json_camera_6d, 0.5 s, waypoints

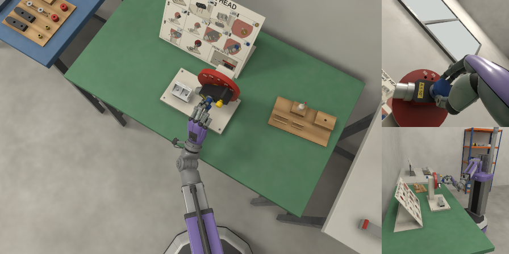R 53 -74 1045, 51 -83 23, -21 -38 -90, 32, tips 14 23 122, 25 70 123, 6 71 122, -8 30 73, -17 31 64. Base. Camera 1201, -1 -27 -96
{"arm": {"position": [0.053, -0.074, 1.045], "rotation": [-0.833, -0.411, 0.371, -0.211, -0.385, -0.899], "gripper": 0.032, "thumb": [0.014, 0.023, 0.122], "index": [0.025, 0.070, 0.123], "middle": [0.006, 0.071, 0.122], "ring": [-0.008, 0.030, 0.073], "little": [-0.017, 0.031, 0.064]}, "base": [0.000, 0.000, 0.000]}

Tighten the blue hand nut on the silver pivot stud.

{"arm": {"position": [0.054, -0.074, 1.046], "rotation": [-0.564, -0.534, -0.630, 0.647, 0.188, -0.739], "gripper": 0.017, "thumb": [0.020, 0.065, 0.101], "index": [0.021, 0.048, 0.117], "middle": [0.005, 0.049, 0.113], "ring": [-0.008, 0.028, 0.066], "little": [-0.015, 0.030, 0.059]}, "base": [0.000, 0.000, 0.000]}
